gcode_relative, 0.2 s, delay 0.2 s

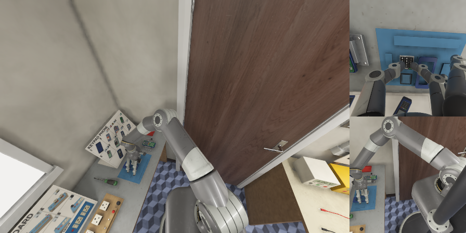R 469 446 43, 0 0 -100, -95 30 0, 12, tips 0 -19 176, 30 111 168, 0 16 179, -30 102 173. Base. Camera 21 153 1000, 70 -3 -71, -5 -100 0

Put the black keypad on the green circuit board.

G91 G1 X0.5 Y-0.3 Z3.4 A0.0 B0.0 C0.0 S0.0
M100 (index) 0.0 1.3 -1.3
